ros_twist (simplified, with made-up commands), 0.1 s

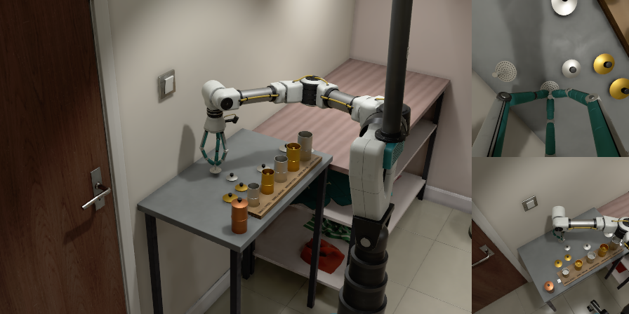R 669 -120 59, 0 0 -100, -34 94 0, 6, tips 0 -10 198, 8 5 199, -8 5 198. Base. Camera -366 1523 1223, 43 -75 -51, -87 -50 0

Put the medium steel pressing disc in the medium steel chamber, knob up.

twist: {linear: {x: -0.187, y: -0.058, z: 0.115}, angular: {x: 0.00, y: 0.00, z: 0.00}}
gripper: {position: 0.000}
thumb: {thumb_x: 0.000, thumb_y: 0.000, thumb_z: 0.000}
index: {index_x: 0.000, index_y: 0.000, index_z: 0.000}
middle: {middle_x: 0.000, middle_y: 0.000, middle_z: 0.000}
cmd_vel: {linear: {x: 0.000, y: 0.000}, angular: {z: 0.00}}
